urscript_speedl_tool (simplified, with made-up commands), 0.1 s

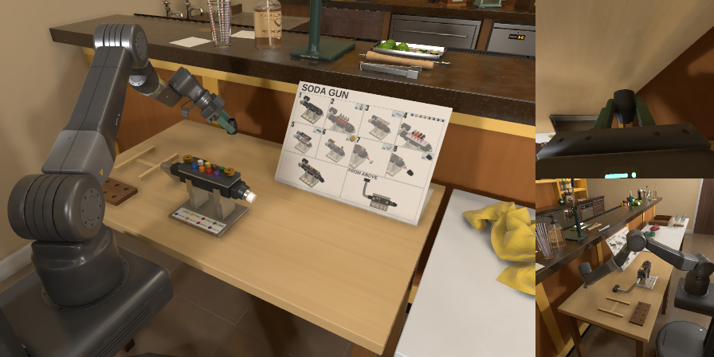R -138 580 1256, 66 75 3, 2 -5 100, 37. Base. Camera 1416, -1 54 84, 100 2 0

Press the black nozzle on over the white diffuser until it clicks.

speedl(in_tool([-0.120, -0.068, -0.114, -0.19, 0.52, 0.32]), a=5)
rq_move(254)
set_base([0.000, 0.000, 0.00])
